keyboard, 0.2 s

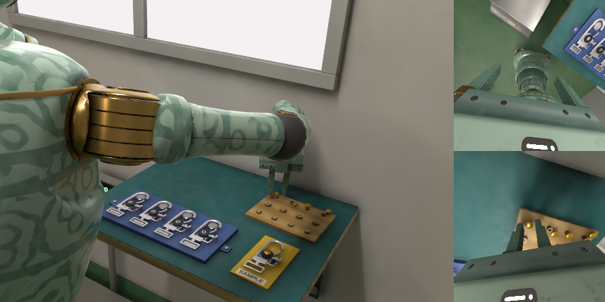R 171 595 1037, 0 100 0, 100 0 -7, 24. L -416 430 900, 0 100 0, 98 0 -20, 110. Camera 629, 2 42 91, 100 -6 0

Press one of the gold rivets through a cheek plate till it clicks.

R> x17
